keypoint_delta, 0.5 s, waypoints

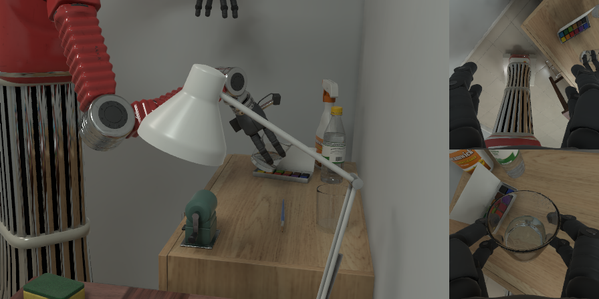R 131 366 1417, 51 79 35, 21 28 -94, 66, tips 18 -42 146, 18 40 147, -18 40 146, -18 -41 146. L -26 28 1741, 0 100 0, 57 0 -82, 126, tips 18 74 147, 18 -74 147, -18 -74 147, -18 74 147. Camera 487, 1 25 97, 100 -2 0

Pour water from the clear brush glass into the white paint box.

R477506407550493454528472476t500518497i500466491m500467492r500534492 L500499500500501500500501500
